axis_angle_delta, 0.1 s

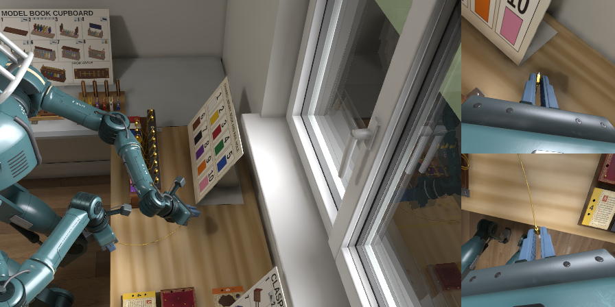R 382 -173 106, 19 13 -97, 57 -82 -1, 10. L 610 20 43, 58 46 -67, 64 -77 2, 10. Base. Camera 633 -1056 1349, 5 72 -69, 100 1 8

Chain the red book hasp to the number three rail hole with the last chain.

right position: 0.6 0.2 2.1; rotation: 0.25 -0.62 -0.75 3.4; gripper: 0.0
left position: -1.8 0.9 5.4; rotation: -0.75 0.59 0.30 11.6; gripper: 0.0
